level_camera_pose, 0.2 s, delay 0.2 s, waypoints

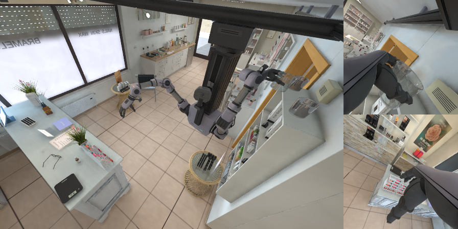R -327 802 842, 0 100 0, -74 0 -68, 96, tips 15 -12 123, 26 105 124, 5 106 125, -16 106 122, -40 102 103. L 698 323 712, 87 17 -46, -49 14 -86, 90, tips 13 5 124, 26 -103 125, 5 -98 126, -15 -97 121, -38 -94 107. Base. Camera 1401, 5 68 73, 100 -7 0
R418701461500600500426500432096t500500500i500500500m500500500r500500500l500500500 L674581428587517454451514414090t500500500i500500500m500500500r500500500l500500500 B500500500

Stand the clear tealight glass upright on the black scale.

R418701460 L669581431587518454451514414075t506464500i498520504m500513500l499498499
